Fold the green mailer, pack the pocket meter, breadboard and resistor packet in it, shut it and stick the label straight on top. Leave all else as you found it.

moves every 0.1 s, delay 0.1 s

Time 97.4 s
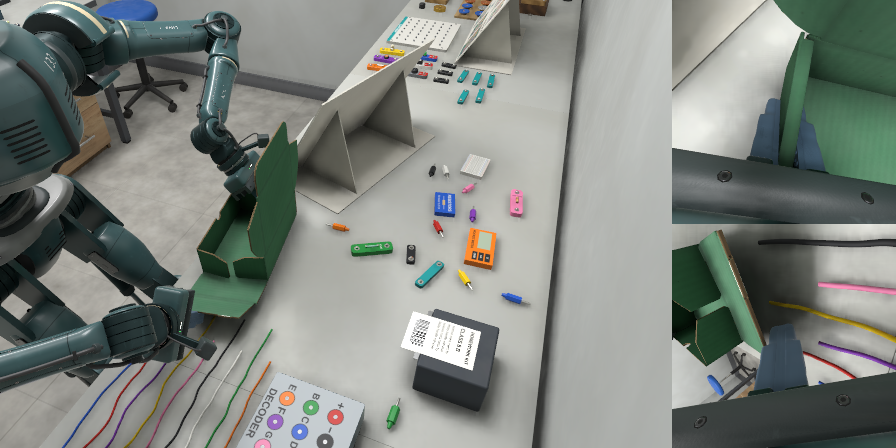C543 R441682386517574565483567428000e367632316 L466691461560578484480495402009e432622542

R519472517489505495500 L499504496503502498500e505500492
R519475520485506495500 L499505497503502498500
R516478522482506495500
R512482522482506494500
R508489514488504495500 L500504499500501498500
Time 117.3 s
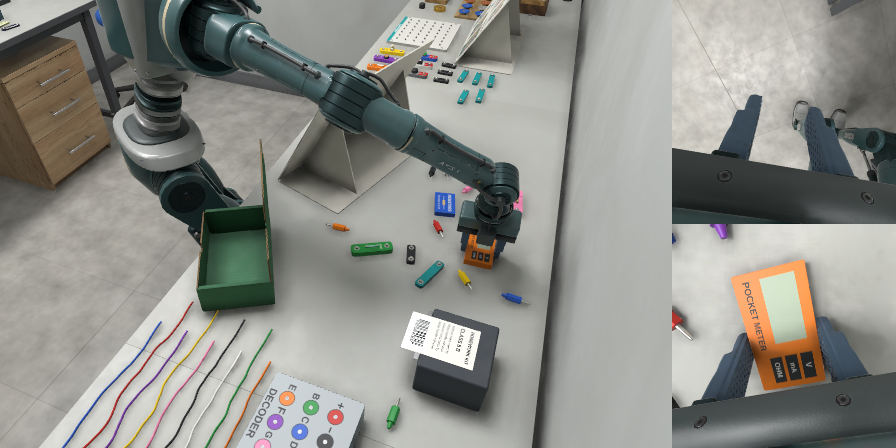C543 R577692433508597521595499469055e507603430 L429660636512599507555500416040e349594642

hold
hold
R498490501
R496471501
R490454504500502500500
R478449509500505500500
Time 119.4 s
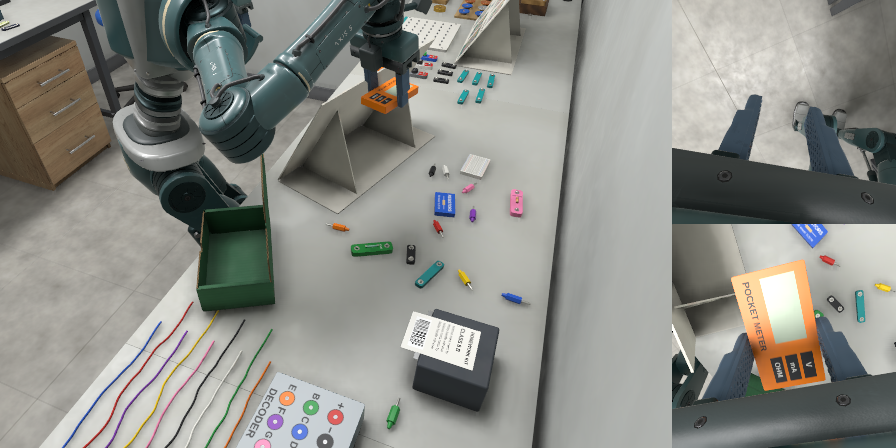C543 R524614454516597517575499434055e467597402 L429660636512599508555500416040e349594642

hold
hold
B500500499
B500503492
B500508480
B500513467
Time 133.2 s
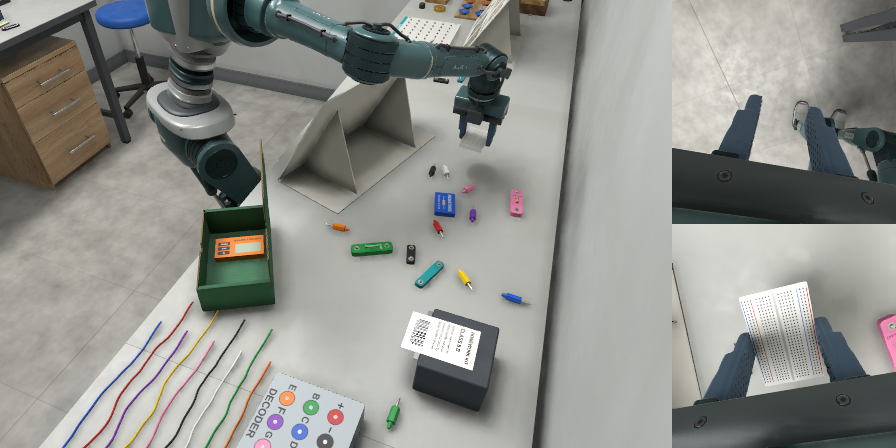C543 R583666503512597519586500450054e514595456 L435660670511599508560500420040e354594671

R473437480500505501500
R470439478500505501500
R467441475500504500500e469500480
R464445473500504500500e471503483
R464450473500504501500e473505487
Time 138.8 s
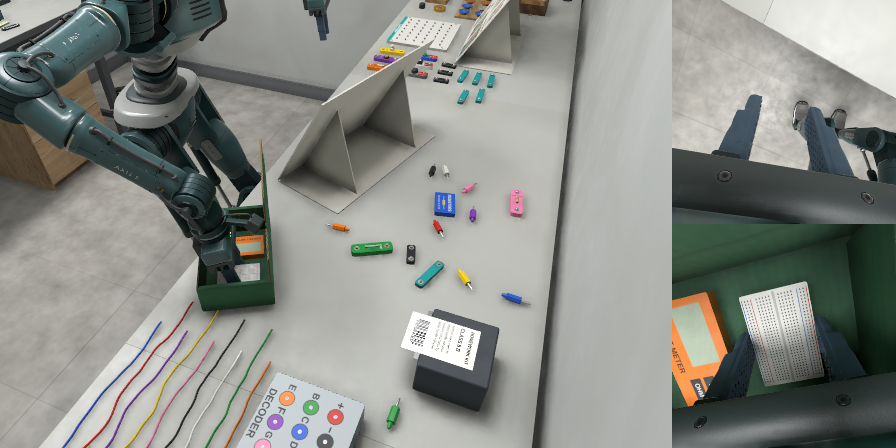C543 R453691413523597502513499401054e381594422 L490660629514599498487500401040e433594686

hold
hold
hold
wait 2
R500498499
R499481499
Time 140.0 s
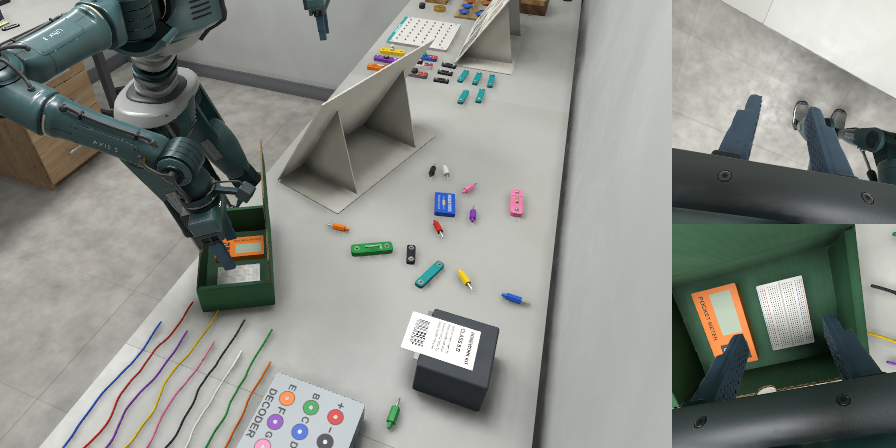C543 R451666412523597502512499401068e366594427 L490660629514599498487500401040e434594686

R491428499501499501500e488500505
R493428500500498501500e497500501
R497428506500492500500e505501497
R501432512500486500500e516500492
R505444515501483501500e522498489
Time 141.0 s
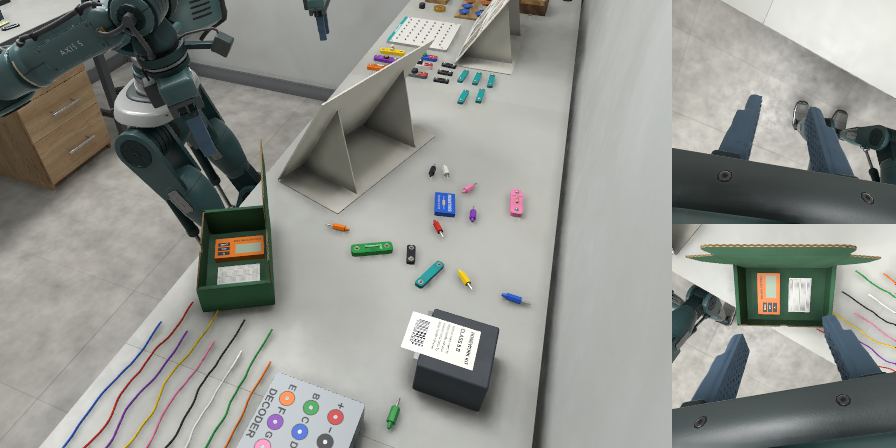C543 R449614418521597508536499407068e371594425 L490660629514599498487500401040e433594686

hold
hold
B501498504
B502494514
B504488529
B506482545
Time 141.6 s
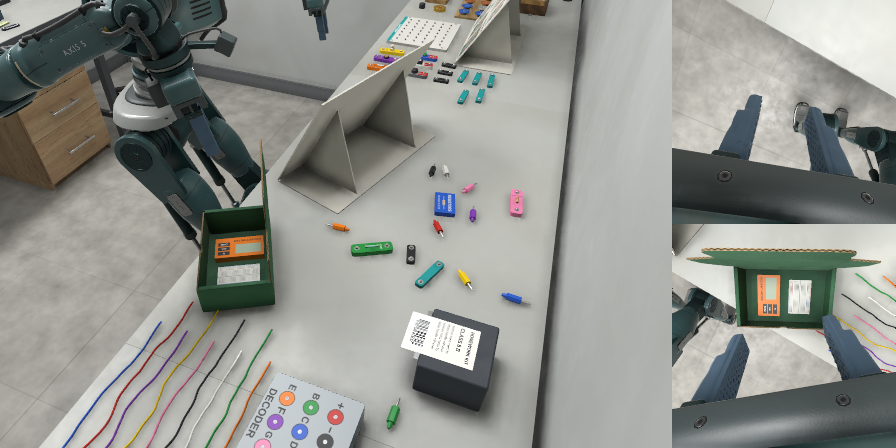C543 R452614418521597508539500408068e376594422 L489660630514599498490500401040e429594685

B508476558
B509473567
B511470573
B511470575
B511470573
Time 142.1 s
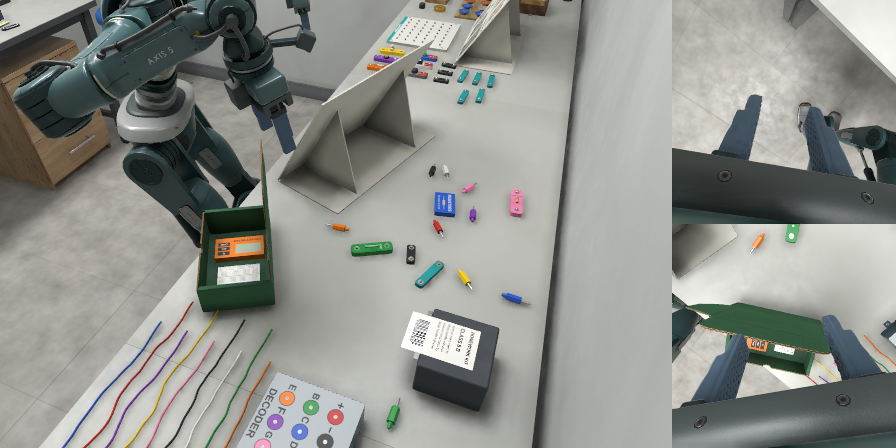C543 R485614421518597513559500419068e413594407 L473659635514599502512500401040e401594675

B510473568
B508476559
B506481547
B504487531
B502494515
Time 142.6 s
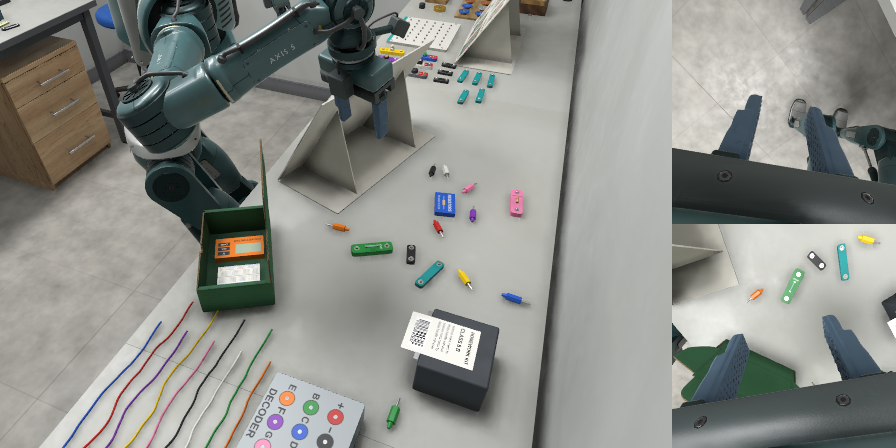C543 R516614431515597517575500433068e444594402 L458659637513599505533500406040e380594663

hold
hold
hold
hold
R512512507500497500506
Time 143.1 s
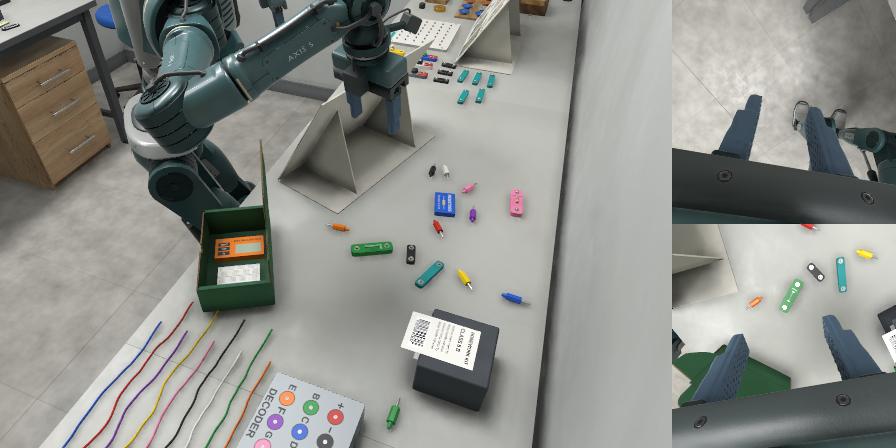C543 R517614432515597517575500434068e445594402 L457660638513599505535500406040e380594662

R525524515500493500500
R536535522500489500500
R541541525500488500500
R542545527500487500500
R540547526500487500500
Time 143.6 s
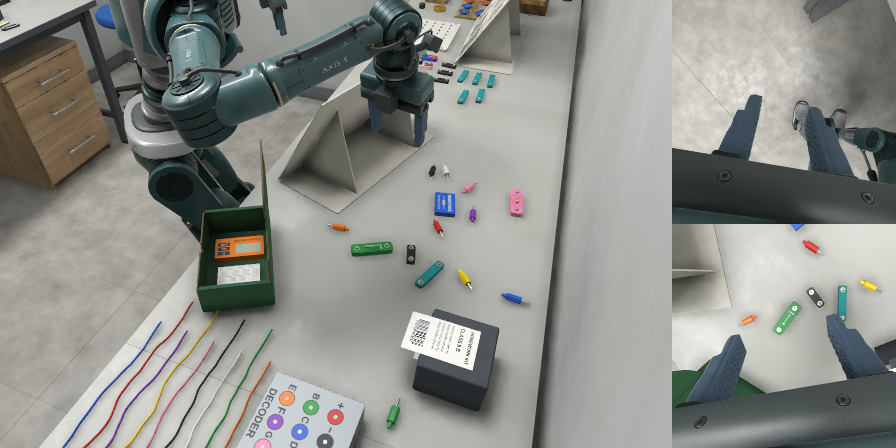C543 R533630441512598519585500447074e461592405 L457660638513599505535500406040e380594662

R538549525500487499500
R536552524500487499500
R535553524500488499500
R533553523500488499500
R531552522500488500500e537513528
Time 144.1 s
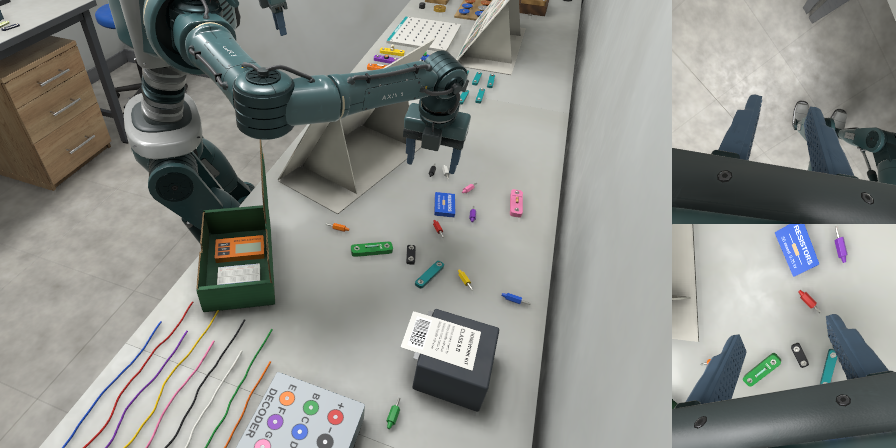C543 R552656454507598521595500468074e481596416 L457660638513599505535500406040e380594662

R529547519500489500500e534514530
R523535515500491499500e526513525
R515524510500494499500e517510518
R508511505
R503503502
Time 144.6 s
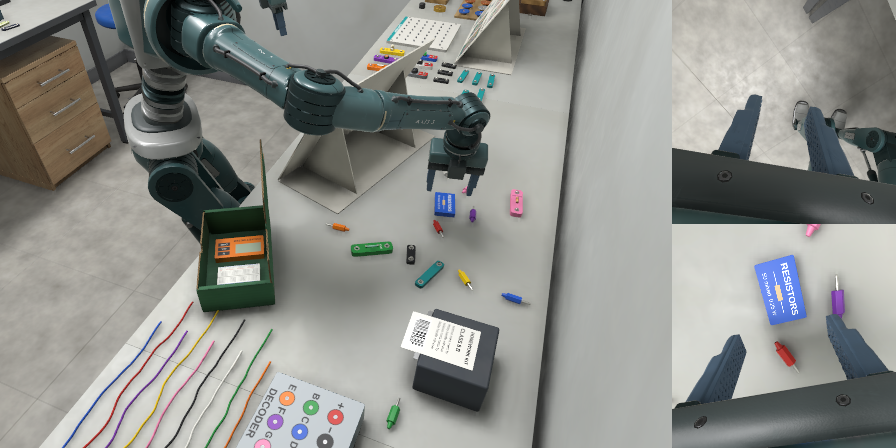C543 R563674462503598522599501483074e493602426 L457660638513599505535500406040e380594662

hold
hold
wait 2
R499500499
hold
hold
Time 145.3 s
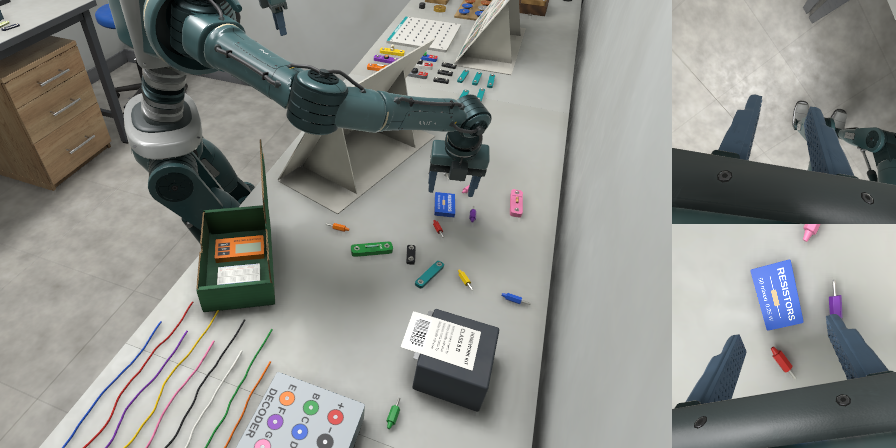C543 R564675462504598522599500483074e493602427 L457660638513599505535500406040e380594662

hold
R500513509
R500526518
R499533519
R500531514
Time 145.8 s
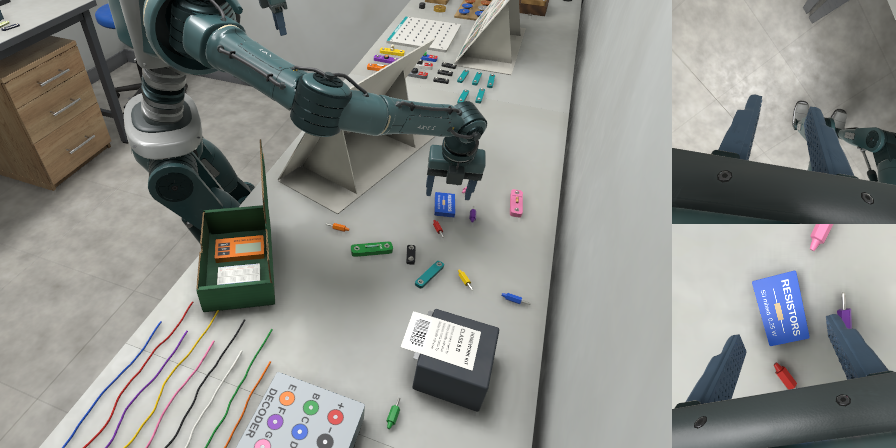C543 R564684467504598522599500483074e495606430 L457660638513599505535500406040e380594662

R500527508
R500521503
R500512500
hold
hold
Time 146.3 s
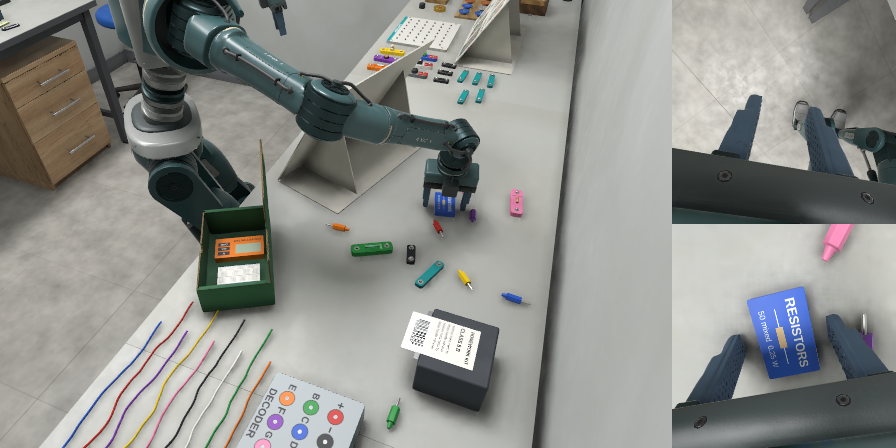C543 R564692469504597522599499483074e497609433 L456660638513599505535500406040e380594662

hold
R500504500500499501466
hold
R499504500
hold
hold
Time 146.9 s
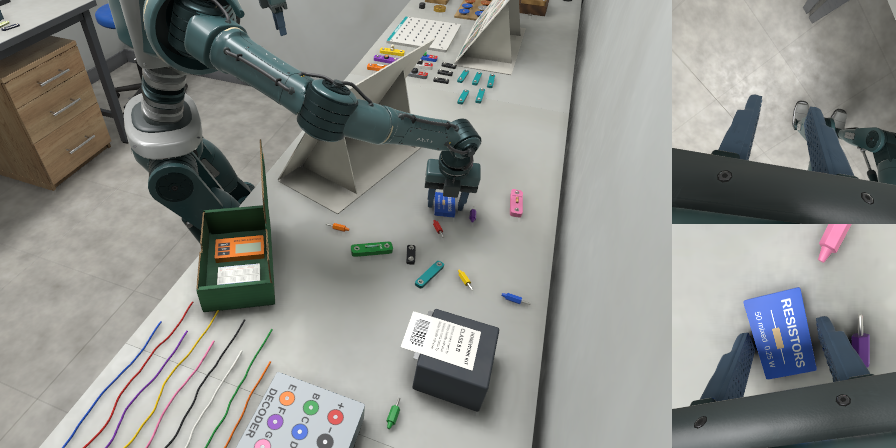C543 R564692469504597522599499484053e497610433 L457660638513599505535500406040e380594662

hold
hold
R498504501500500501494
R498494501
R497475501
R497454504500503500500e492477485
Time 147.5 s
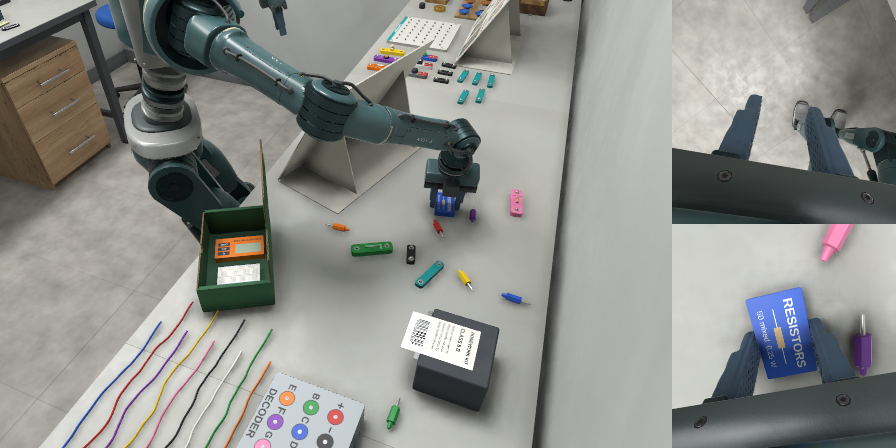C543 R564691469504598522599500484044e497609433 L457660638513599505535500406040e380594662

R493440508500507500500e491473483
R488436512500510500500e489475483
R486434515500512500500
R485434516500512500500
R485433517500513501500
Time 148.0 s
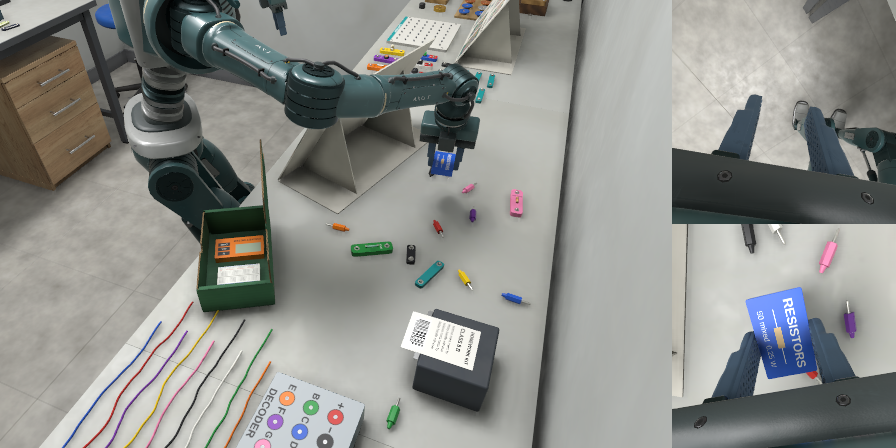C543 R559662474507597521596499471044e492598424 L457659638513599505535500406040e380594662

R486433517500513501500
R486433517500513501500
R483436520500513500500e503481504
R478441527500513500500e505479507
R472453536500514500500e509483511
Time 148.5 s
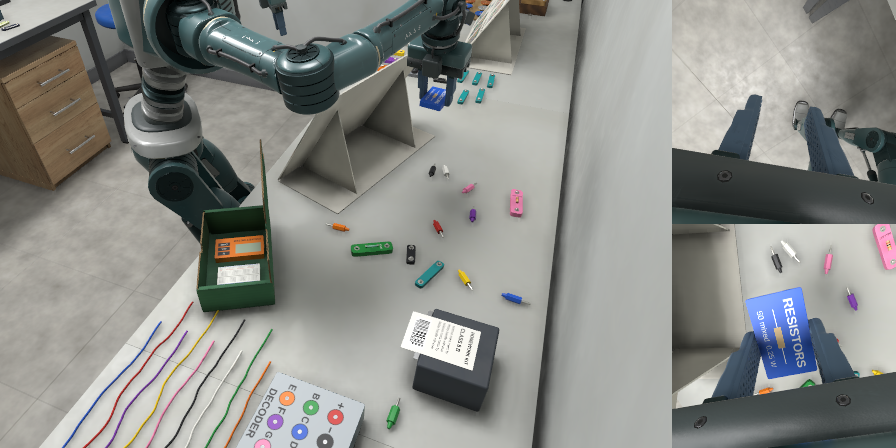C543 R551628483512597519586500449044e490589423 L457660638513599505535500406040e380594662

R465470546500514501500e513487516
R461483551500513501500
R460490552500513500500
R466493545501511500500
R475496534501508500500
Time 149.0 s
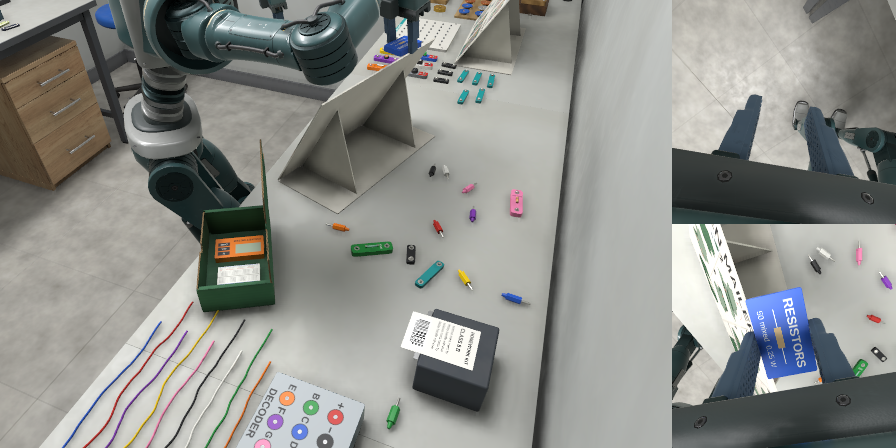C543 R533612506516597515572499430044e497581432 L457660638513599505535500406040e380594662

R486498520501505501500
R494499508
hold
hold
hold
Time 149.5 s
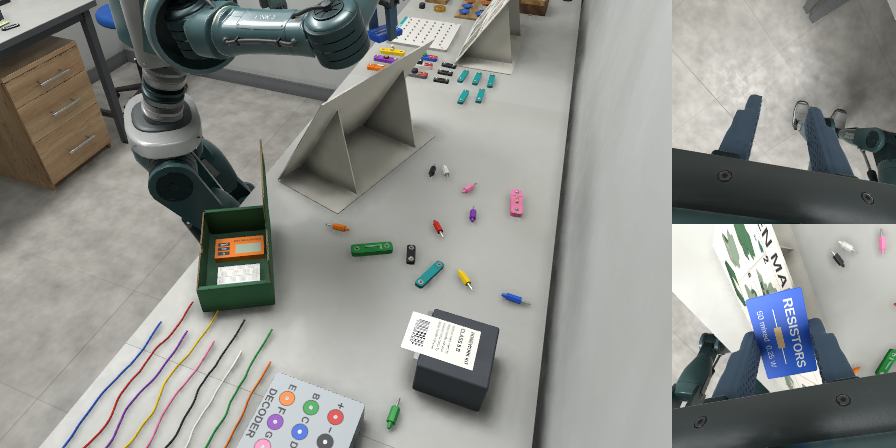C543 R526611516517597515566500425044e501579438 L457660638513599505535500406040e380594662

B499499499
B497497498
B493493496
B490489493
B486485490
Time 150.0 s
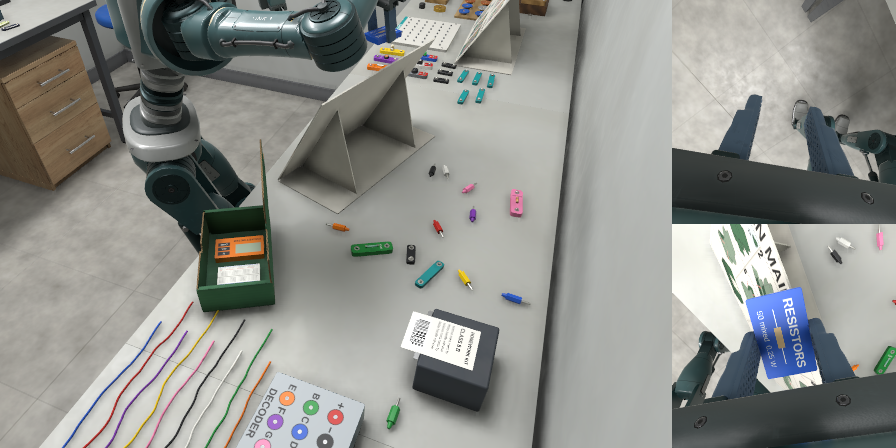C543 R525611512517597515565500424044e499579434 L456660634513599504534500406040e380594659

B483482488
R500500500 B479478486
B476475484
B473472482
B471469481
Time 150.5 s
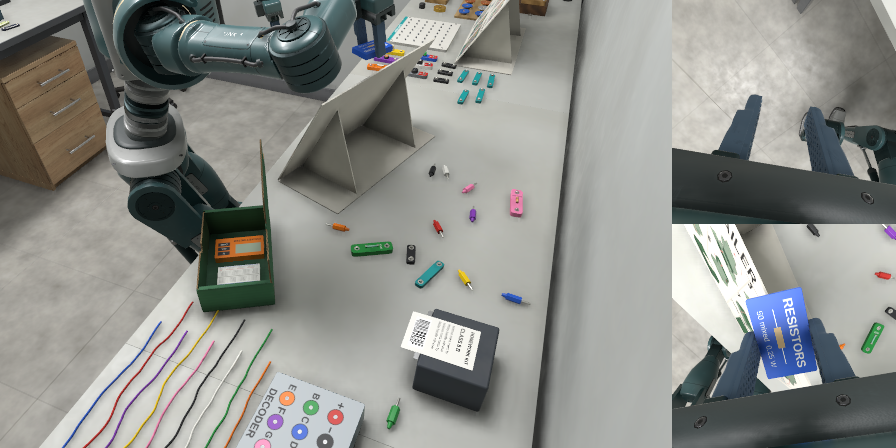C543 R518611493518597514561500421044e490579419 L456660619513599504529500404040e380594649

B469467479
B467465478
B465464477
B464462476
B463461475
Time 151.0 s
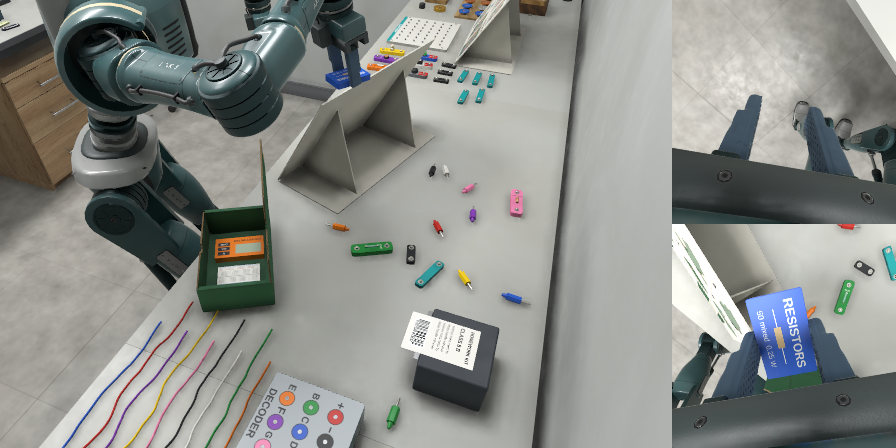C543 R503611458519597512554500416044e467579385 L452660589513599503521500402040e379594624

B462461475
B462461475
B463461475
B463461475
B464462475
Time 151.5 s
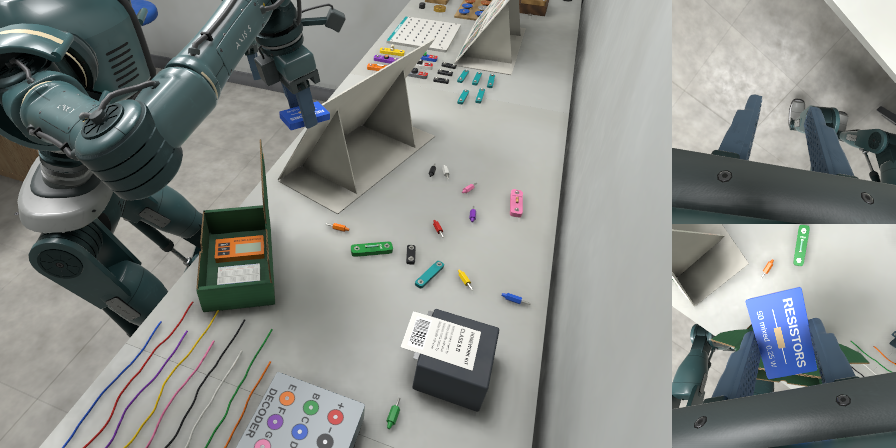C543 R484611424520597511546500411044e441579354 L445660558514599502512500401040e376594600

B465464476
B467465478
B469467479
B471469481
B473472482
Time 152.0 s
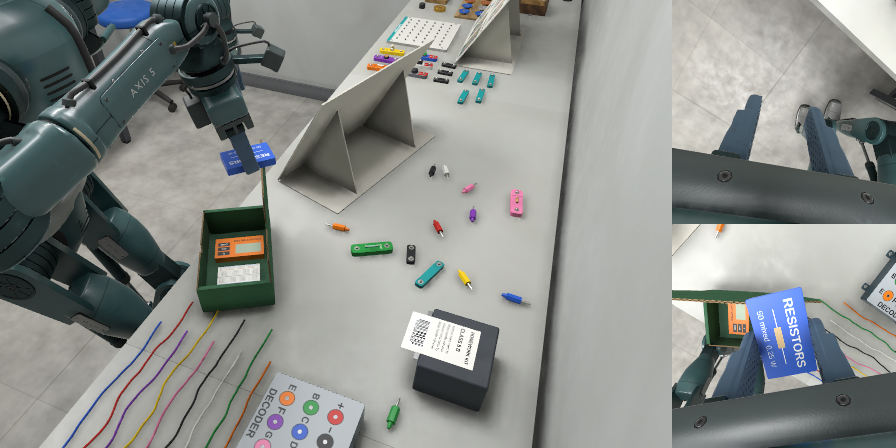C543 R467611398521597509540500408044e421579333 L438660535514599501504500400040e373594583

B476475484
B479478486
B483482488
B486485490
B489489493
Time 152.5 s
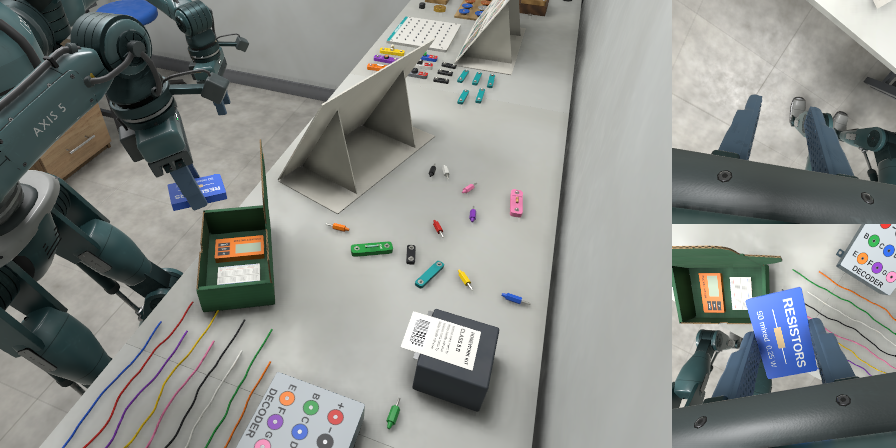C543 R453611380521597508535500406044e403579317 L431659518514599500499500400040e369594569

B493492495
B497496498
hold
hold
hold
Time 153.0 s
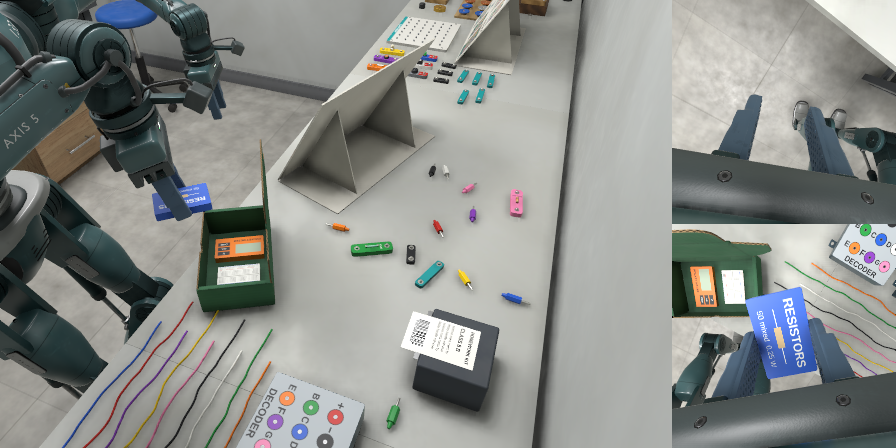C543 R450611376521597508534500406044e398579312 L430660514514599500498500400040e367594565

hold
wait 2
R500501500 L500501500
R500506500e500506500 L500506500e500506500
R500514500e500515500 L500514500e500515500
R500522500e500522500 L500522500e500522500
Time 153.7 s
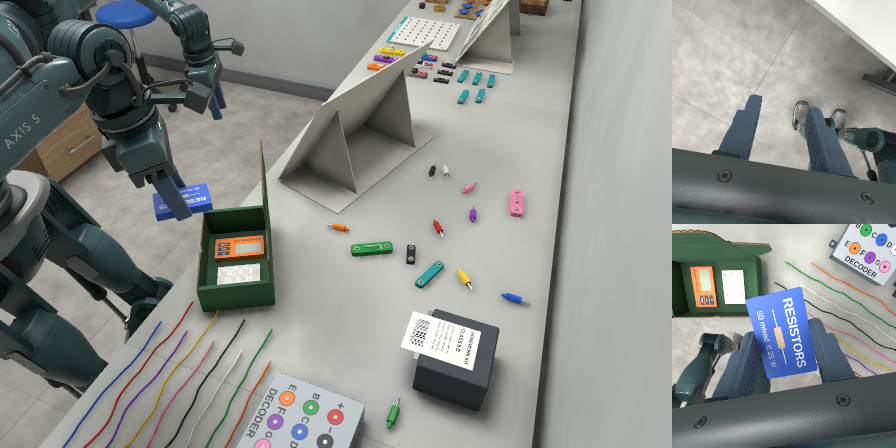C543 R450613376521597508534500406044e398582312 L430661514514599500498500400040e367597565

R500526500e500524500 L500526500e500524500
R500528500e500525499 L500528500e501523500
R500524500e500522500 L500524500e501521500
R500519500e500520500 L500520500e500520500
R500514500e500518501 L500514500e499520500
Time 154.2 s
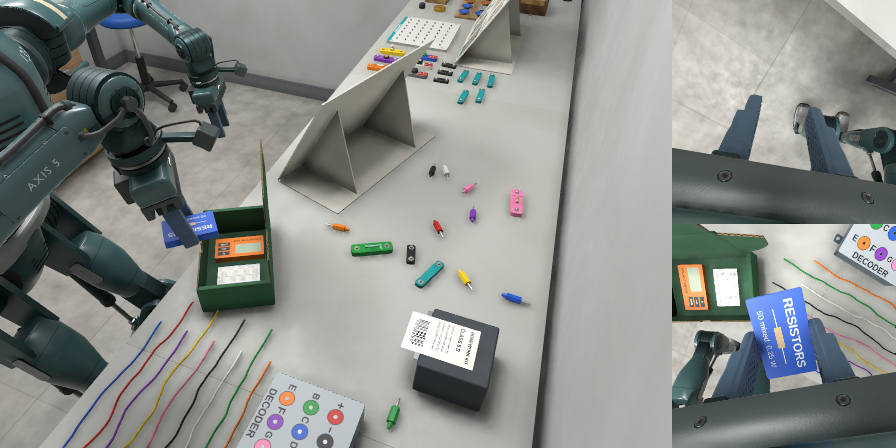C543 R450625376521597508534500406044e398592312 L430673514514599500498500400040e368606565

R500507500e501511501 L500507500e499513500
hold
hold
hold
hold
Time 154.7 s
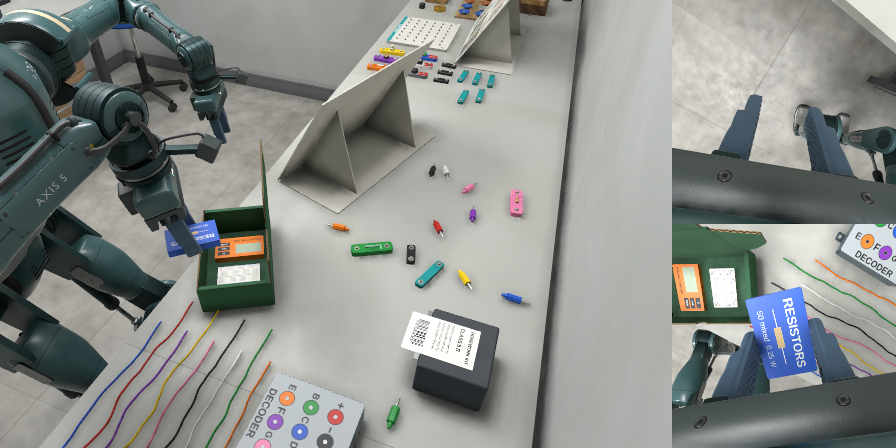C543 R450628376521597508534500406044e398597312 L430677514514599500498500400040e367611565

R499509513500502500500
R499519529500503500500
R499529546500505500500
R499535556500506500500
R498539562500507500500e539505543
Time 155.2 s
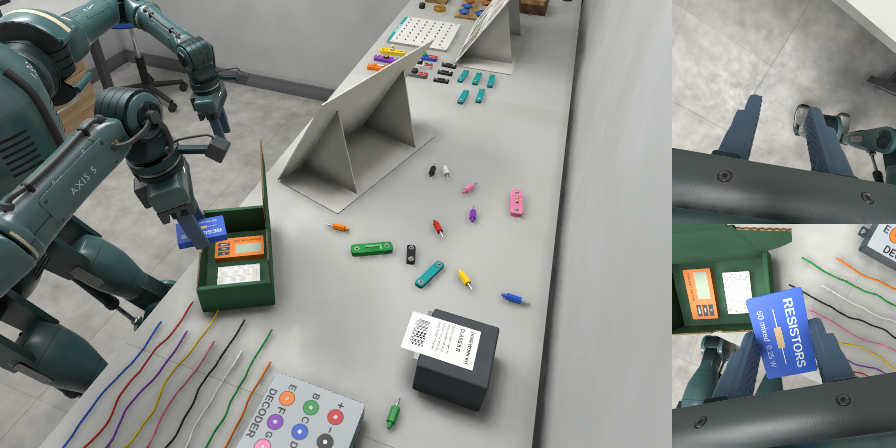C543 R450639393521598506527500404044e409599322 L430677514514599500498500400040e367611565

R498540562500507499500e537506548
R498540560500507499500e533509549
R499540558501506500500
R500541550501505500500
R502543540501504500500
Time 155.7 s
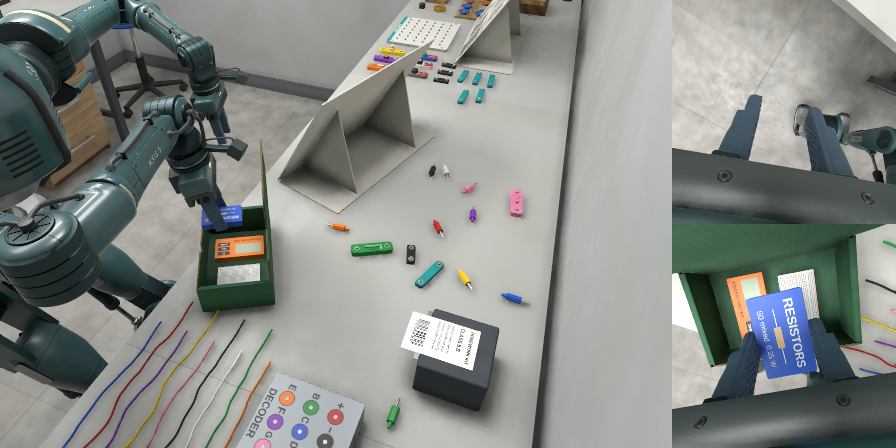C543 R449658421522598503517500401044e423602342 L430677514514599500498500400040e367612565

R504544527
R505543516500501499500
R505539508
R503535504e501516508
R502529502e500512504
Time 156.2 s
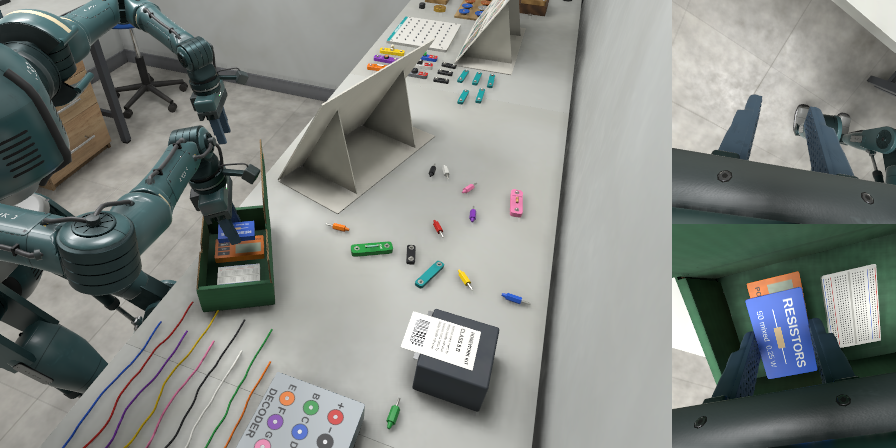C543 R451680432522597503514500401044e428615356 L430677514514599500498500400040e367612565

R501524501
R500514500
hold
hold
R500501500500500500515 L500500500500500500518
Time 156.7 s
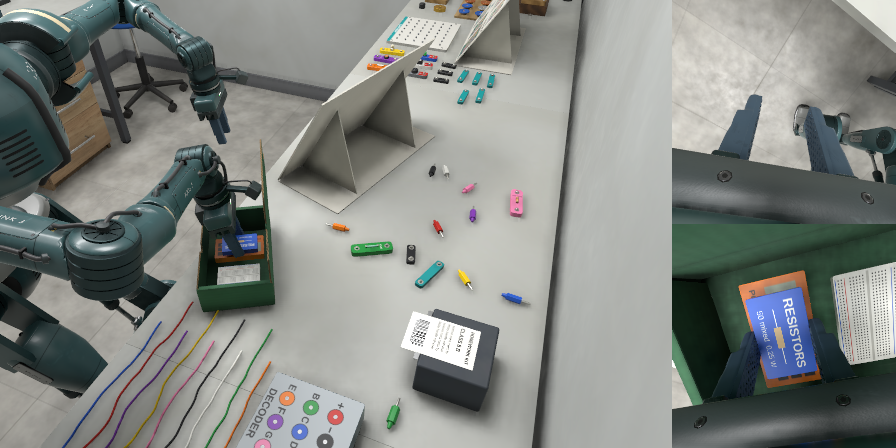C543 R452688432523597503514500401044e428619358 L430677514514599500498500400040e367611565

hold
hold
hold
hold
hold
R500492498 L502499496497498502500
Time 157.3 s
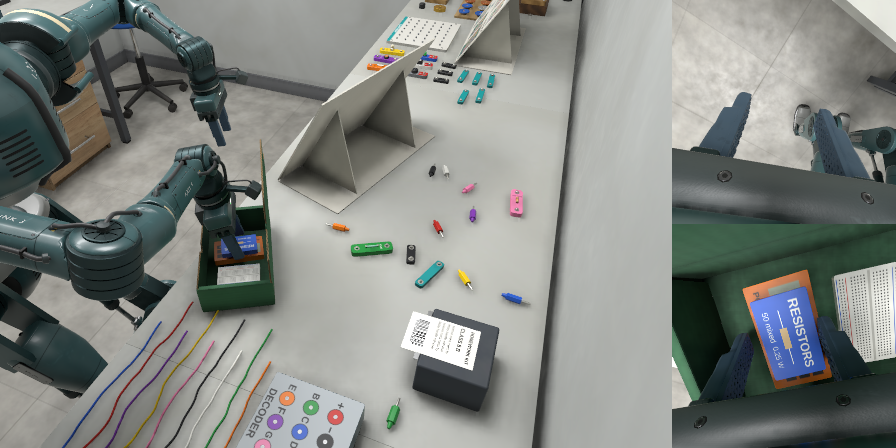C543 R451688432523597503514500401059e428619358 L430677514514599500498500400058e367611565

R500475498 L507497488493494506500
R495461496500500501500 L513493479487489511500
R487457493 L517489471482484516500
R476467484499500503500 L520488466479482519500
R464484473499500505500 L521487464479481519500
